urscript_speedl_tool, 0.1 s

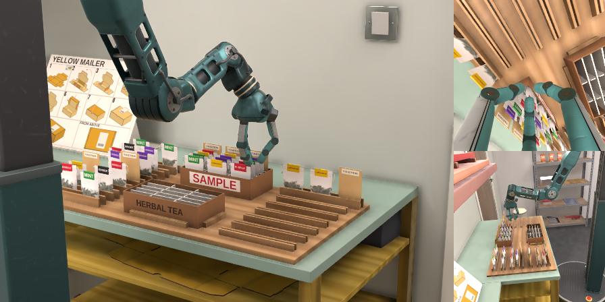R 56 490 1712, -1 100 0, -100 -1 5, 20, tips 0 -18 153, 16 9 153, -16 9 152. Base. Camera 614, 0 27 96, 100 1 0

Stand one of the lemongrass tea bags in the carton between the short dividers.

speedl(in_tool([-0.098, -0.198, -0.033, 0.00, 0.00, 0.00]), a=5)
rq_move(220)
set_thumb([0.000, 0.000, 0.000])
set_index([0.000, 0.000, 0.000])
set_middle([0.000, 0.000, 0.000])
set_base([0.000, 0.000, 0.00])
